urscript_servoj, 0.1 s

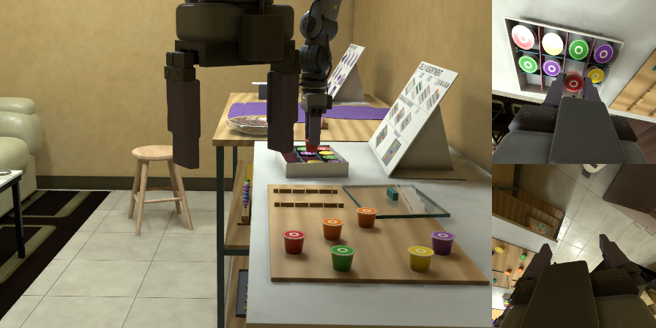R joints 82 24 -107 64 -68 2 131, 578 -213 278, 0 0 -100, 0 -100 0, 94. L joints -50 76 -57 91 18 -10 137, -107 528 85, 1 0 -100, 85 -53 0, 39. Torso joints 680. Base. Camera 1000 -517 389, -78 58 -24, 60 80 1
servoj([1.4267, 0.4276, -1.8658, 1.1236, -1.1950, 0.0322, 2.2925]) # right
rq_move(0) # right
servoj([-0.8693, 1.3335, -0.9938, 1.5854, 0.3128, -0.1681, 2.3967]) # left
rq_move(149) # left
set_torso([0.680])
set_base([0.000, 0.000, 0.0000])

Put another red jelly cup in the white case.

servoj([1.4271, 0.4289, -1.8659, 1.1249, -1.1954, 0.0319, 2.2924]) # right
servoj([-0.8542, 1.3071, -0.9900, 1.5599, 0.2958, -0.1631, 2.3862]) # left
rq_move(152) # left
set_base([0.000, 0.000, 0.0003])
